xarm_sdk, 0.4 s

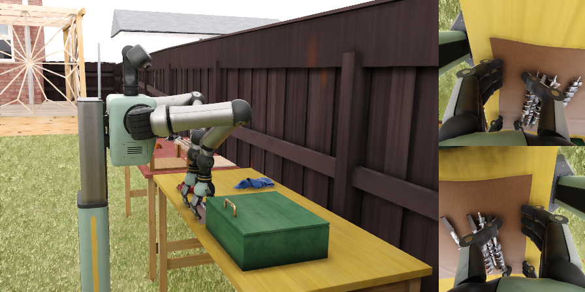R 345 -83 21, -3 -1 -100, -100 0 3, 31, tips 0 -25 145, 23 24 146, 0 24 146, -23 24 146. L 343 90 20, -3 1 -100, 100 0 -3, 31, tips 0 25 145, 23 -24 147, 0 -24 147, -23 -24 147. Base. Camera -126 -1734 634, 31 94 -18, 95 -31 1
right.set_servo_cartesian([345.4, -83.1, 21.0, 178.3, -0.4, -90.0])
right.set_gripper_position(210)
right.move_thumb(0.0, -25.0, 144.9)
right.move_index(23.0, 24.2, 146.3)
right.move_middle(0.0, 23.8, 146.4)
right.move_ring(-23.0, 24.0, 146.4)
left.set_servo_cartesian([343.1, 89.5, 20.1, -178.0, -0.3, 90.0])
left.set_gripper_position(207)
left.move_thumb(0.0, 24.7, 144.7)
left.move_index(23.0, -23.8, 147.1)
left.move_middle(0.0, -23.8, 147.1)
left.move_ring(-23.0, -23.8, 147.1)
base.move(0.0, 0.0, 0.0)

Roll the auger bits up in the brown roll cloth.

right.set_servo_cartesian([345.3, -81.9, 19.5, 178.4, -0.4, -90.1])
right.set_gripper_position(216)
right.move_thumb(0.0, -25.3, 144.8)
right.move_index(23.0, 24.4, 146.4)
right.move_middle(0.0, 23.7, 146.5)
right.move_ring(-23.0, 24.3, 146.4)
left.set_servo_cartesian([342.4, 89.3, 18.5, -178.1, -0.3, 90.0])
left.set_gripper_position(212)
left.move_thumb(0.0, 25.6, 145.0)
left.move_index(23.0, -23.7, 147.1)
left.move_middle(0.0, -23.7, 147.1)
left.move_ring(-23.0, -23.7, 147.1)
base.move(0.0, -0.1, 0.0)
